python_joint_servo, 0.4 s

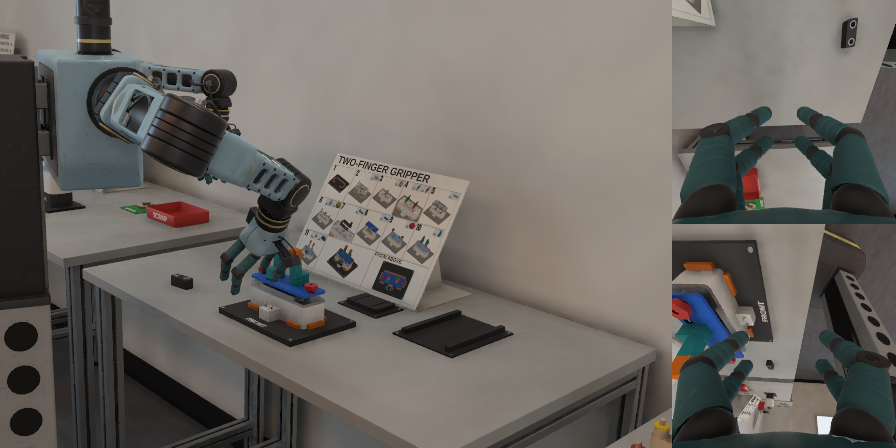R joints 55 93 -82 135 -79 55 13, 283 -221 952, -9 49 -86, -95 -29 -7, 73, tips 18 -45 131, 19 45 131, -19 45 131, -19 -45 131. L joints 94 80 -95 126 -88 91 -116, 363 299 1033, -7 0 -100, -95 -30 6, 25, tips 18 21 131, 19 -21 131, -19 -20 131, -19 21 131. Torso joints 770. Base. Camera -195 -1597 1422, 41 88 -25, 91 -42 4
right.servo_j([0.961, 1.623, -1.436, 2.354, -1.373, 0.967, 0.227])
right.gripper.move(0.073)
right.move_thumb(0.018, -0.045, 0.131)
right.move_index(0.019, 0.045, 0.131)
right.move_middle(-0.019, 0.045, 0.131)
right.move_ring(-0.019, -0.045, 0.131)
left.servo_j([1.632, 1.390, -1.661, 2.206, -1.534, 1.588, -2.026])
left.gripper.move(0.025)
left.move_thumb(0.018, 0.021, 0.131)
left.move_index(0.019, -0.021, 0.131)
left.move_middle(-0.019, -0.020, 0.131)
left.move_ring(-0.019, 0.021, 0.131)
torso.move(0.770)
base.move(0.000, 0.000, 0.000)

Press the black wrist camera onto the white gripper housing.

right.servo_j([0.972, 1.521, -1.417, 2.360, -1.446, 1.038, 0.283])
right.move_thumb(0.018, -0.046, 0.131)
right.move_index(0.019, 0.046, 0.131)
left.servo_j([1.631, 1.387, -1.662, 2.205, -1.535, 1.587, -2.024])
left.gripper.move(0.026)
left.move_middle(-0.019, -0.021, 0.131)
left.move_ring(-0.019, 0.020, 0.131)
